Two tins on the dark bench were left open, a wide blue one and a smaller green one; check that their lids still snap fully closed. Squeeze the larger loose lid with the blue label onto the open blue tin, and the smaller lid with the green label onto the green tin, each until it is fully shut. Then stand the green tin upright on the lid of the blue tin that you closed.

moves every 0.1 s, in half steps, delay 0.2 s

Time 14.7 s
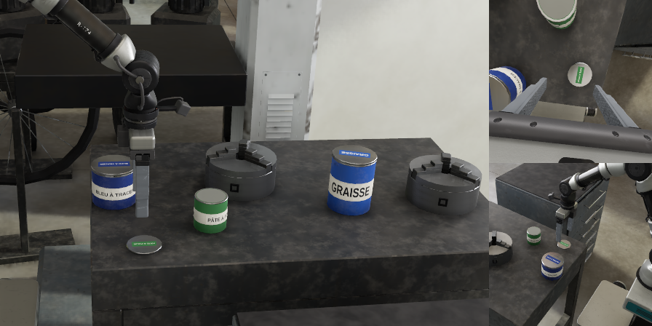C525 R461708620500600500516500401100e389585617

R504562491
R501538498
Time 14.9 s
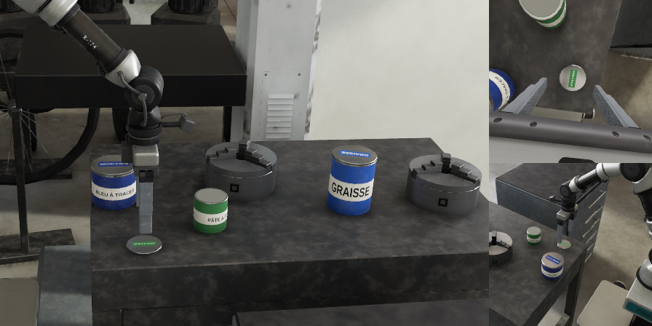C525 R463717616499600500516500401100e395589615

R500520500
hold
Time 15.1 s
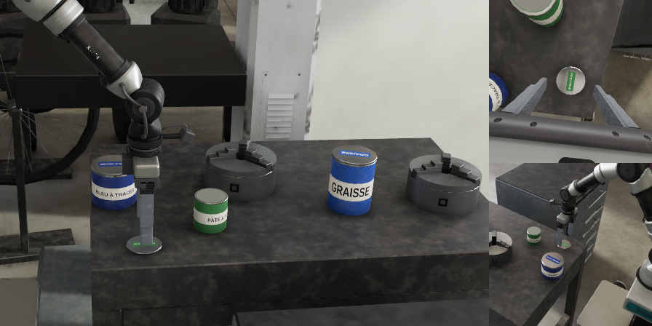C525 R463720616500600500516500401100e397590615

hold
R500500500
